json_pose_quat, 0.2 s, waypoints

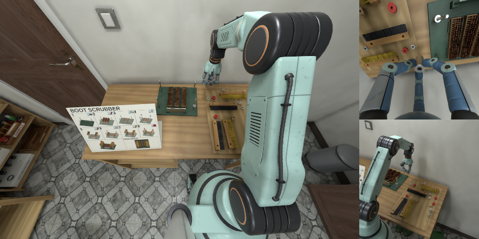R 587 30 195, 1 -1 -100, 66 75 0, 16, tips 0 -15 147, 14 9 146, -15 8 146. Base. Head 0 62. Camera 34 210 741, 47 0 -88, 0 -100 0
{"arm": {"position": [0.587, 0.030, 0.195], "rotation": [0.009, 0.355, 0.935, -0.004], "gripper": 0.016, "thumb": [0.000, -0.015, 0.147], "index": [0.014, 0.009, 0.146], "middle": [-0.015, 0.008, 0.146]}, "base": [0.000, 0.000, 0.000], "head": [0.001, 1.082]}

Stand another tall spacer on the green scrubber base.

{"arm": {"position": [0.623, 0.068, 0.205], "rotation": [0.014, 0.352, 0.936, -0.002], "gripper": 0.002, "thumb": [0.000, -0.009, 0.144], "index": [0.006, 0.005, 0.143], "middle": [-0.006, 0.003, 0.142]}}
